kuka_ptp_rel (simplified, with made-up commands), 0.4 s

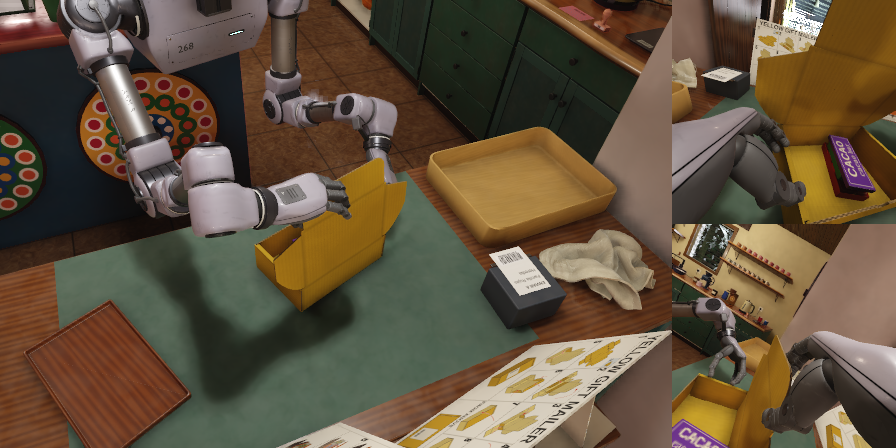R joints 37 3 100 74 -104 -36, 542 -70 255, -4 51 -86, 16 85 50, 57, tips 18 11 124, 24 83 125, 5 83 126, -14 83 122, -36 83 110. L joints -4 -4 125 30 -77 28, 457 122 85, 4 -73 -68, -99 -11 6, 53, tips 19 -13 124, 24 -81 125, 5 -82 125, -14 -83 122, -36 -83 109. Torso joints 491. Base. Camera 1038 -478 888, -51 47 -72, 63 77 5

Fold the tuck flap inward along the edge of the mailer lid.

R: PTP_REL {A1 -5.52, A2 0.26, A3 8.64, A4 -1.74, A5 3.83, A6 -13.17}
R: GRIP(56.8)
R: SET_thumb({thumb_x -1.6, thumb_y 0.0, thumb_z 0.2})
L: PTP_REL {A1 0.07, A2 0.02, A3 -0.05, A4 0.01, A5 0.01, A6 0.01}
L: GRIP(55.2)
